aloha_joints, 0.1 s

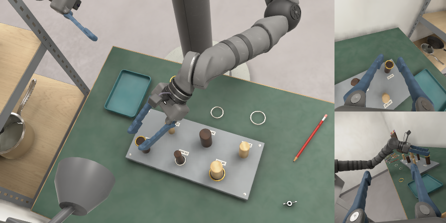R joints -25 21 41 144 -93 84 -55, 327 -230 225, 54 84 -7, 80 -54 -28, 124. L joints 54 8 -52 83 -146 65 -23, 664 -144 118, 44 -69 -57, -85 -53 0, 42. Camera 1005 64 1036, -41 -13 -90, 2 99 -15
[0.934, 0.148, -0.903, 1.443, -2.553, 1.136, -0.399, 0.34, -0.440, 0.373, 0.719, 2.510, -1.629, 1.473, -0.968, 1.00]

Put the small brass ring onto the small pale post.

[0.925, 0.147, -0.904, 1.437, -2.553, 1.125, -0.403, 0.34, -0.439, 0.373, 0.718, 2.510, -1.629, 1.473, -0.968, 1.00]
